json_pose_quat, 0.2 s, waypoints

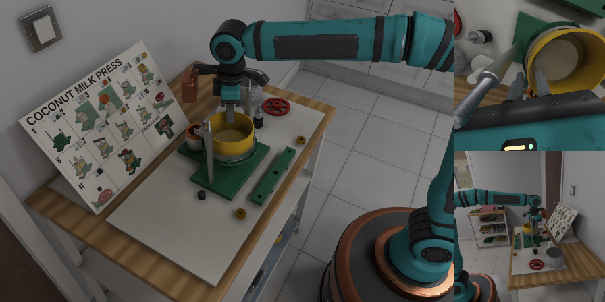R 663 246 147, 0 0 -100, -62 78 0, 24. Camera 183 838 792, 44 -53 -72, -77 -64 0
{"arm": {"position": [0.663, 0.246, 0.147], "rotation": [0.002, -0.329, 0.944, 0.000], "gripper": 0.024}}

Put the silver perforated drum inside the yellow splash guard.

{"arm": {"position": [0.663, 0.246, 0.154]}}
